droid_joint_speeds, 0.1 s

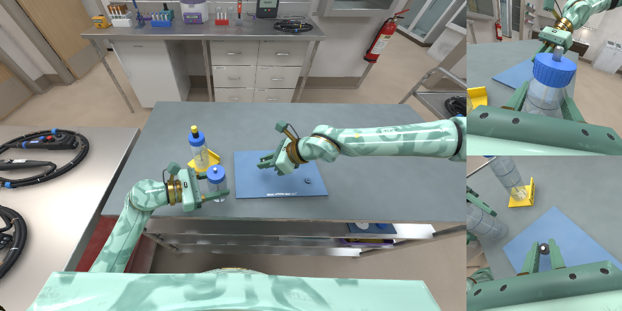R joints 91 46 -116 113 -121 30 7, 449 -90 71, 27 58 -77, 90 -44 -1, 19. L joints -6 14 -12 118 -122 68 -83, 366 41 78, 34 -91 -22, -94 -35 0, 57. Torso joints 403. Camera 120 1 532, 61 1 -79, 2 -100 0

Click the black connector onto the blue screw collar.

[0.39, 0.05, 0.22, 0.43, 0.10, 0.47, 0.10, 1.00, 0.00, 0.00, 0.00, 0.00, 0.00, 0.00, 0.00, 0.57, 0.000]
